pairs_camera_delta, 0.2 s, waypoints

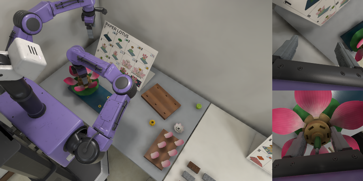R -316 -77 1131, -6 51 86, 46 78 -43, 63. L -276 -375 1182, -7 53 85, 0 85 -53, 94. Base. Camera 1085, 7 -52 -85

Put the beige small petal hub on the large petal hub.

R: position x=-1 y=+1 z=+0 rotation rx=-0.5 ry=+0.0 rz=-0.1 grip=+15 | L: position x=+0 y=+0 z=+0 | base forward=+0 left=+0 turn_left=+0.0
